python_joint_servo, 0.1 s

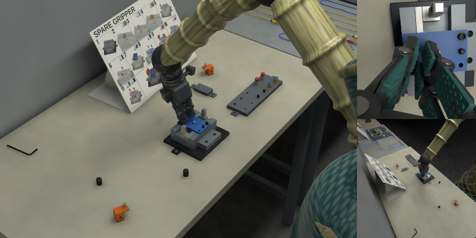R joints 136 -1 -3 97 -18 -45 119, 767 -298 85, -9 -27 -96, -96 29 1, 8. Torso joints 612. Base. Camera -110 747 1164, 51 -59 -63, -75 -66 0
arm.servo_j([2.373, -0.022, -0.050, 1.696, -0.316, -0.787, 2.078])
arm.gripper.move(0.008)
torso.move(0.612)
base.move(0.000, 0.000, 0.000)

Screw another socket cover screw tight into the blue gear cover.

arm.servo_j([2.338, -0.063, -0.111, 1.637, -0.122, -0.911, 2.395])
arm.gripper.move(0.000)
